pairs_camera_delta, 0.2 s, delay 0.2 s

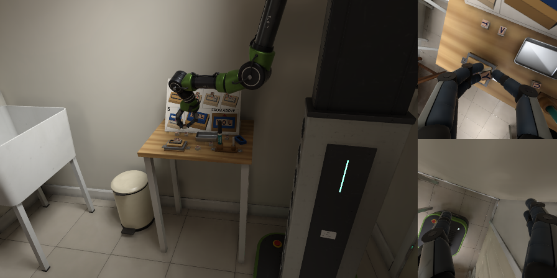R 795 -186 1312, 12 67 74, 95 -29 10, 126, tips 0 -75 146, 12 74 147, -12 74 147. L -118 -73 1272, -26 74 61, 96 13 25, 16, tips 0 17 146, 12 -15 147, -12 -18 147. Base. Camera 652, -3 -88 -48

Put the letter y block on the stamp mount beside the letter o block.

R: position x=+0 y=+0 z=+0 rotation rx=+0.0 ry=-0.1 rz=+0.1 index index_x=+0 index_y=+0 index_z=+0 middle middle_x=+0 middle_y=+0 middle_z=+0 | L: position x=-39 y=+7 z=-10 rotation rx=+3.6 ry=-21.0 rz=-18.5 grip=-3 thumb thumb_x=+0 thumb_y=-1 thumb_z=-1 index index_x=+0 index_y=+0 index_z=+0 middle middle_x=+0 middle_y=+2 middle_z=-1
